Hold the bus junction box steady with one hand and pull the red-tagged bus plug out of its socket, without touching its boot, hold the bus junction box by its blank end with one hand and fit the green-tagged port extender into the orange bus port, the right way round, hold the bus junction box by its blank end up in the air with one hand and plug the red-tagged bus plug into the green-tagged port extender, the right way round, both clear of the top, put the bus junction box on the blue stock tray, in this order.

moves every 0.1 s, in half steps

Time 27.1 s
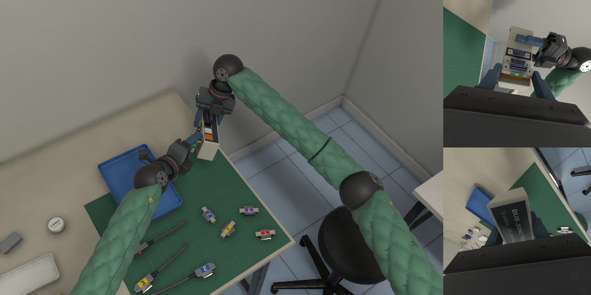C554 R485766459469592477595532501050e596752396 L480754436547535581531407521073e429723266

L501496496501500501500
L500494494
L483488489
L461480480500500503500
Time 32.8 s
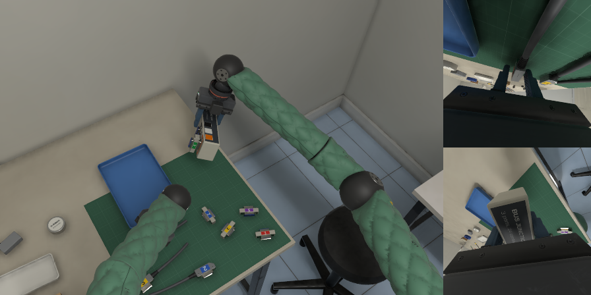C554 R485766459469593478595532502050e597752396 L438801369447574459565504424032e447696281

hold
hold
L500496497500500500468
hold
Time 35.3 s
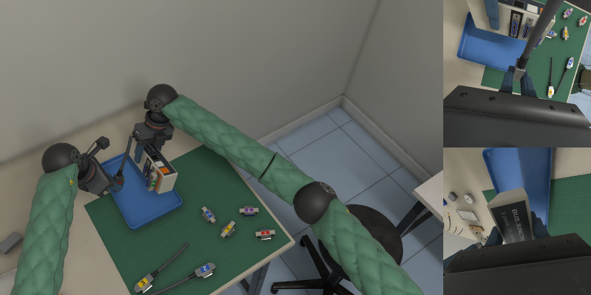C554 R441772431471591469575541552050e564751386 L428757402543587526560494421015e426707261

R498494496499498501500 L537502540512500484500
R501492496 L536512523
L520508511
R500492494
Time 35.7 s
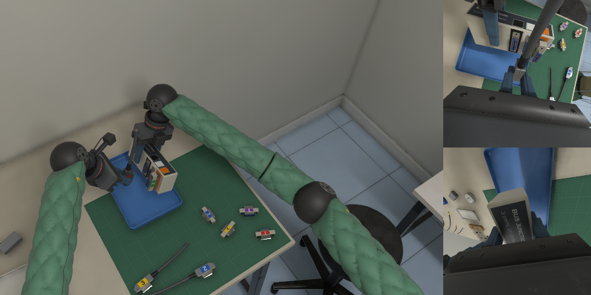C554 R440772431471591469574542552050e564751385 L433759407546584529560494421015e428711264

hold
hold
hold
L512498490
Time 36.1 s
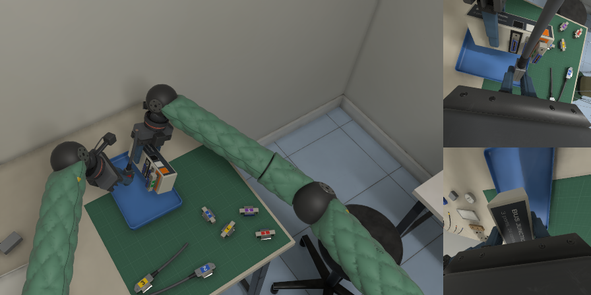C554 R440772431471591469574542552050e564751385 L434759407546584529560494420015e428712265

L521498481
L525498477500502500500
R501492496 L526498475
L530500476
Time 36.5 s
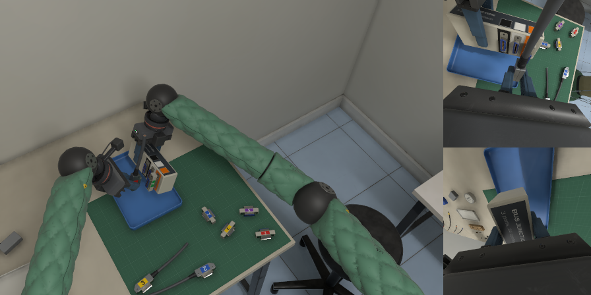C554 R440771431471591469574542552050e564751385 L439760403546584528560494420015e425711260

L529500481
L522502491
L516502501
L513502504
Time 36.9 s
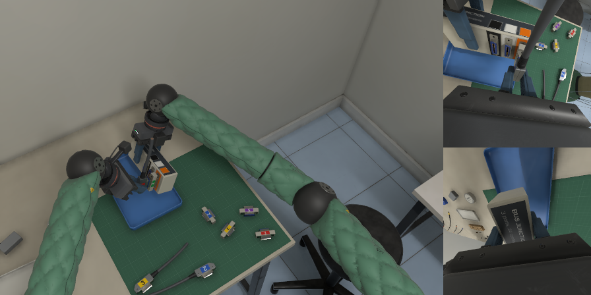C554 R440771431471591469574542552050e564751385 L444761403546584528560494420015e424712259

L510500501
R501494496 L506494500
L506490500
L506492500
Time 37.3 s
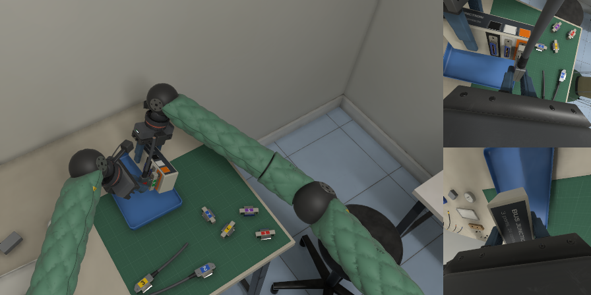C554 R441771431471590468574542553050e564750385 L445761403546584528560494420015e425712260

L507498498
L504500498
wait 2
L504496498
R498492493499504499500
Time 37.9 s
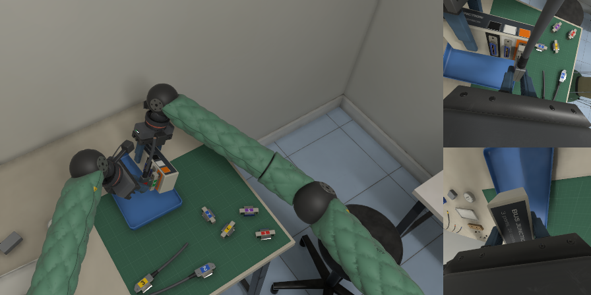C554 R441772432471591469574542553050e564750385 L445762403546584528560494420015e425712260

R497492492497506497500 L507498501
R497490492494510497500 L509500505500496500500
R495488490494510497500 L510500507497496506500
R493488487494512497500 L510502507495498509500
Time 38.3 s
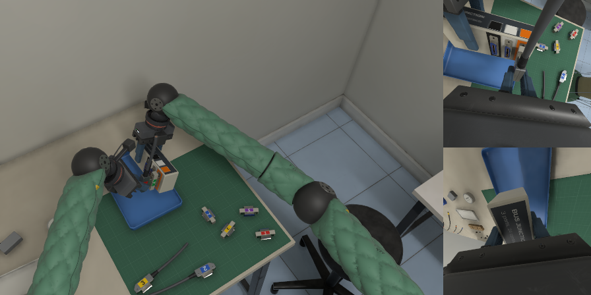C554 R441772432472591468575541552050e564750385 L445761404543586526561494421015e425711261

L513504507504500496500
L513506507515498484500
L509506505505498494500
L510502504492500512500
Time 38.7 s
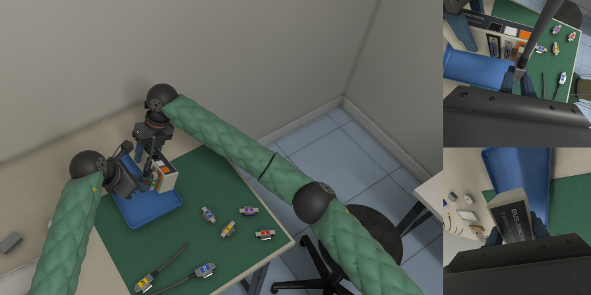C554 R441772432472591468576541551050e564750385 L445762404546584528561493421015e425713260

R495486487 L514502508499500504500
L514504508512498487500
L509506505504498496500e516522521
R490488485 L507502504492500514500
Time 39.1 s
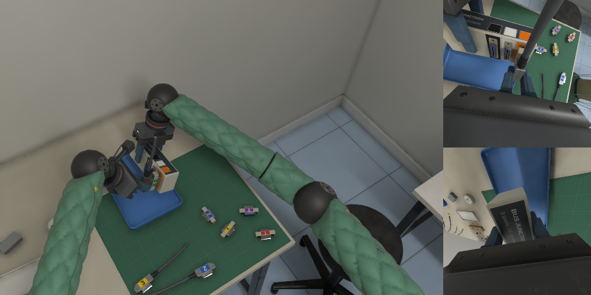C554 R441772432472591469576541551051e564750385 L446762404546584527560493421015e425713260

L513500507497500506500
R495488487 L513506507510498490500
R491490483494510497500 L509506505
R488488483493512499500 L507504507503498500500
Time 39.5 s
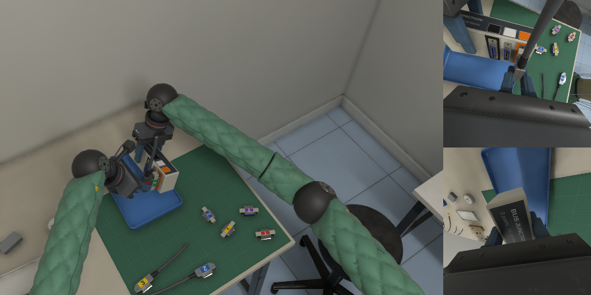C554 R441772432472591469576541550051e564750385 L446762404547583528560493420015e425713260

L512502508500498503500
R494486486 L513502507
R497488489497506500500 L510500501503496503500
R498492493500502500500 L507498496503494503500
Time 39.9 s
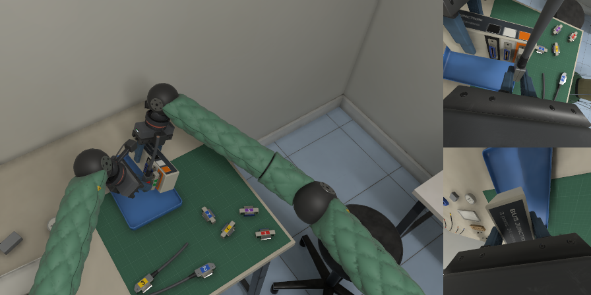C554 R441771432471590468575542550051e564750385 L447762404545584529562494421015e425711260

R501494496501496499500 L503498494
R506496500503492500500 L498496493
L494496495499502499500
R501496499500500500500 L497494497
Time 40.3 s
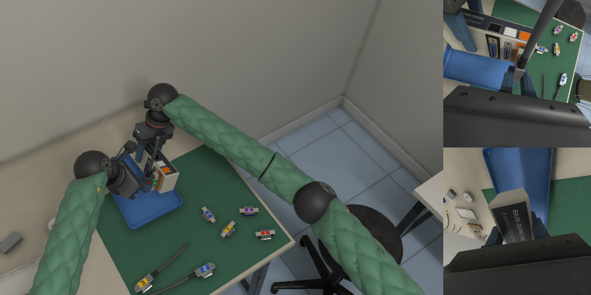C554 R441772432472591468574542553050e564750385 L447762404545584530562494422015e424711260

L500496497
L501494496500500500500
hold
R500494494500502500500
hold
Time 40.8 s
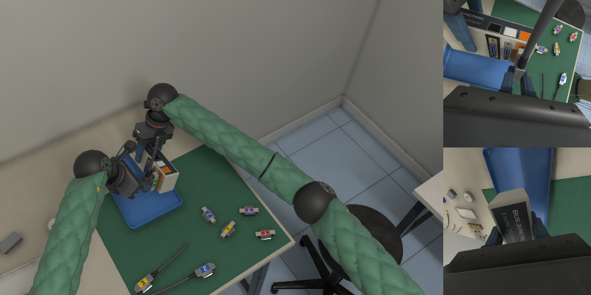C554 R441772432472590468574542553050e564750385 L446762404545584529562494421015e425711260

R500494497
L501496499500500500535
R501494496 L503496497
R503494497
hold
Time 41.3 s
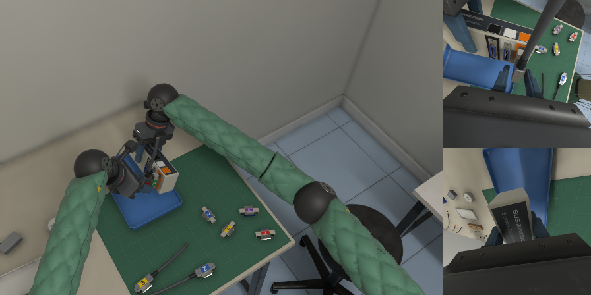C554 R441772432471591469574542553050e564750385 L447762404545584529562494421043e425711260

R503492497499500499500 L498494496
L488482489
L477466478
L461448460
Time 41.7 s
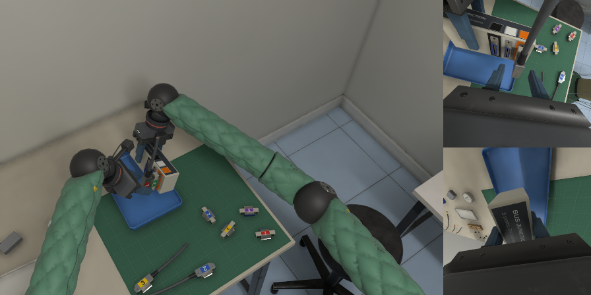C554 R441772432472591469574541553050e564750385 L444759402545584529562494421050e424710258

L453442445
R497496497505498494500 L454454424
R490502499512498487500 L463476411e464500439
R480508501521498478500 L466492402e463502429
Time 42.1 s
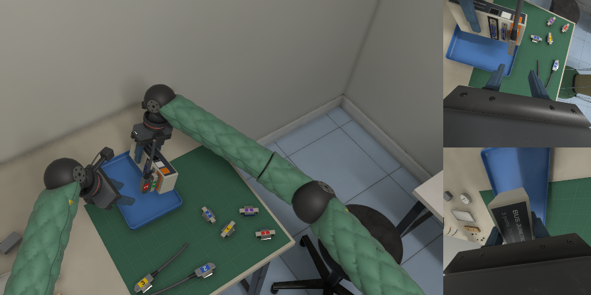C554 R440772432476593473575536556050e562749385 L435751388545584529562494422050e415706243

R476512502527496471500 L472496405
R477514503530496468500 L476496417
R480516503527496471500 L483496434
R489528503519498480500 L492498459
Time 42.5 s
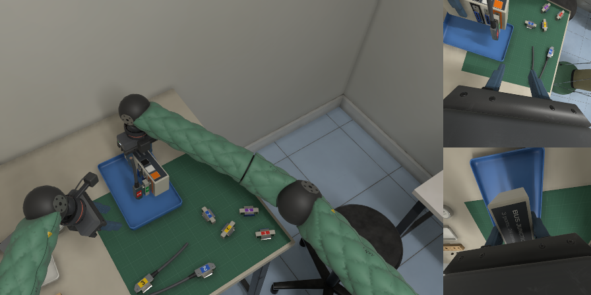C554 R436776433494599491578510562050e551741380 L430751372545584529562494422050e408705227

R496540502511500488500 L497498477
R503532503504500496500
R501514499 L501496496
L503496497
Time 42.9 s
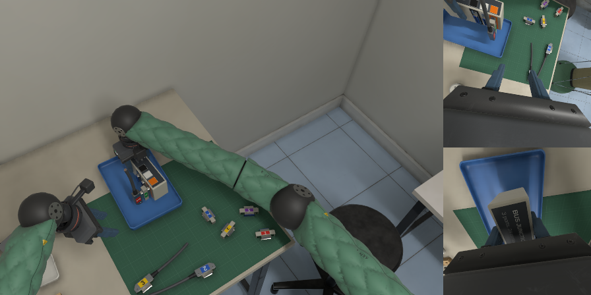C554 R434784434502600499578499563050e548742378 L429751368545584529562494422050e407705224

R504496496 L504496498
hold
hold
hold
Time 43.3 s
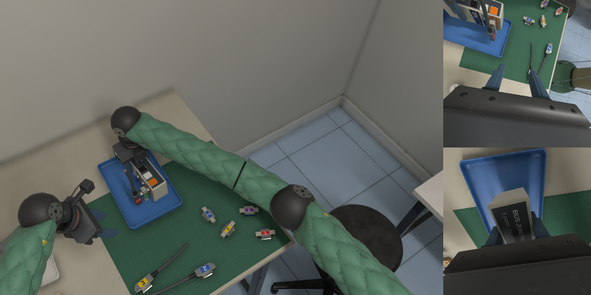C554 R434784434502600499578499563050e548743378 L429751368545584529562494422050e407705224

R503494497497500500500 L501496499
L503496500
L504494501
hold
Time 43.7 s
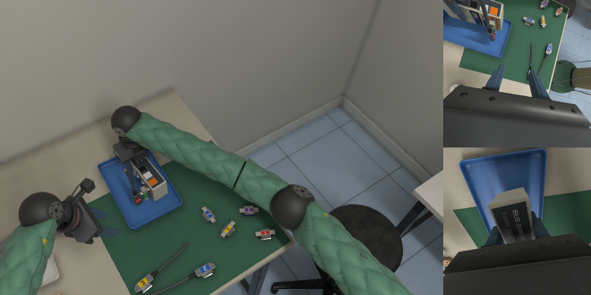C554 R434784434501600499578500563050e548743378 L429751368545584529562494421050e407705224

L503496500
R504494498
hold
R504502498
R503516497
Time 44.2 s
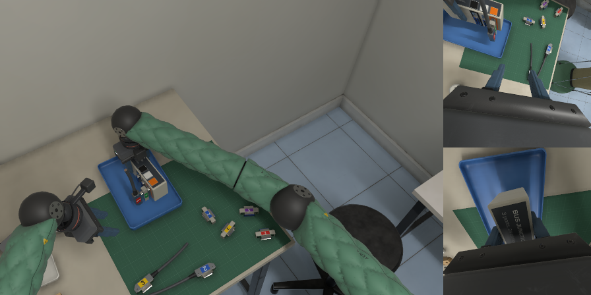C554 R434785434501600499578500563050e548743378 L429751368545584529562494421050e407705225

R503530497e468502475
R503538497497498500500e468504475
R504538498e468506473
R504534498e467508471
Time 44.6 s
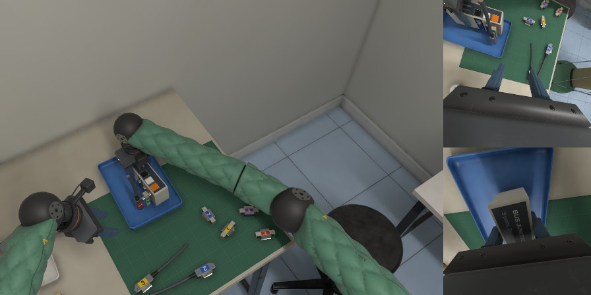C554 R434794434501600498577500564050e548746378 L429751368545584529562494421050e407705225

R503524497e464502471
R504514496e464498474
R503502497e464492474
R503498497e464492474
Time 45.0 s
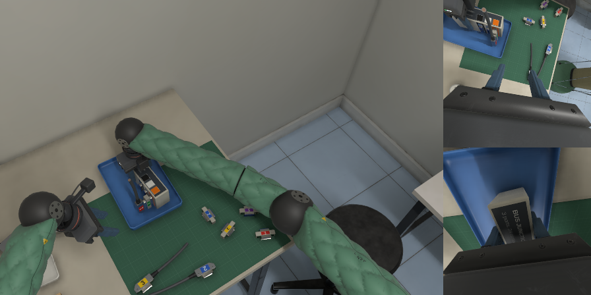C554 R434798434501600498577500564050e548748377 L429751368545584529562494421050e407705224

Re465492476
hold
hold
R503500497500500500526
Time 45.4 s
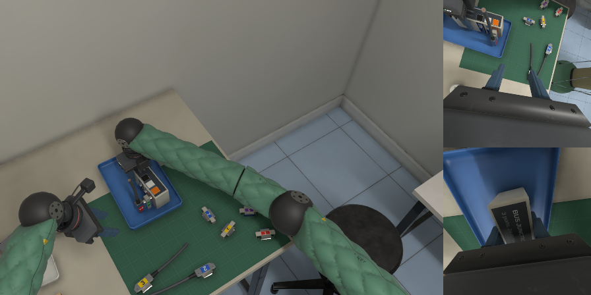C554 R434798434502600498577500564050e547748377 L429751368545584529562494421050e407705225

hold
hold
hold
hold
hold
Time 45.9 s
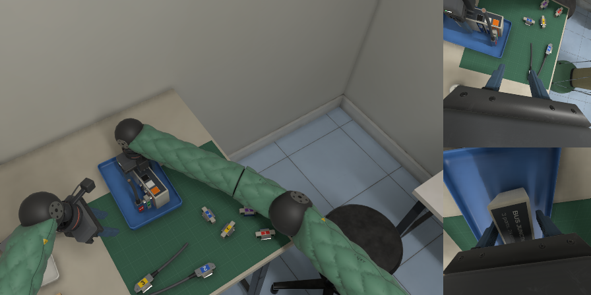C554 R434799434502600498577500564076e547748377 L429751368545584529562494421050e407705225

R503484497
R503462497
R501430499
R503404500
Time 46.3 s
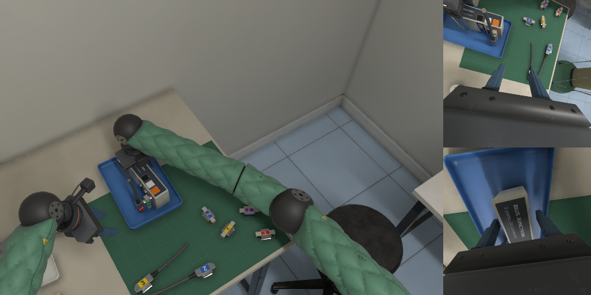C554 R434792434502600498577500564076e547746377 L429751368545584529562494421050e407705225

R503386500
R503384497e463430487
R503396497
R503412500
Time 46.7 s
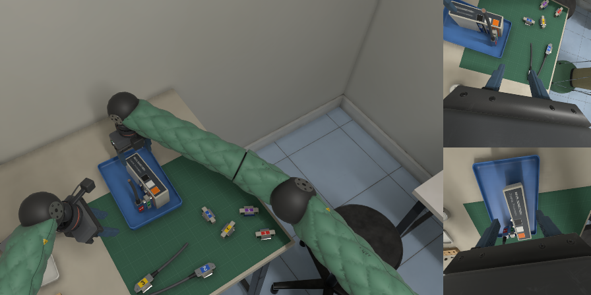C554 R434769434501600498577500564076e547734379 L429750368545584529562494421050e407705225

R501436499
R503464497
R503482497
hold
